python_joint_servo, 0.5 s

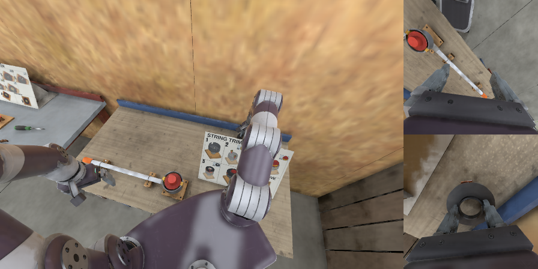R joints 43 66 12 71 0 31 35, 406 -518 71, 0 0 -100, 98 21 0, 56. L joints 12 -1 18 128 0 35 -12, 318 241 323, 0 0 -100, 0 100 0, 94. Torso joints 873. Base. Camera 8 -32 889, 53 -24 -81, -41 -91 0
right.servo_j([0.759, 1.152, 0.205, 1.247, 0.002, 0.536, 0.602])
right.gripper.move(0.056)
left.servo_j([0.206, -0.012, 0.308, 2.227, 0.000, 0.618, -0.207])
left.gripper.move(0.094)
torso.move(0.873)
base.move(0.000, 0.000, 0.000)

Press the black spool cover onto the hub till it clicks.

right.servo_j([0.513, 1.048, 0.198, 1.299, 0.007, 0.596, 0.843])
right.gripper.move(0.046)
left.servo_j([0.207, -0.014, 0.308, 2.228, 0.001, 0.618, -0.208])
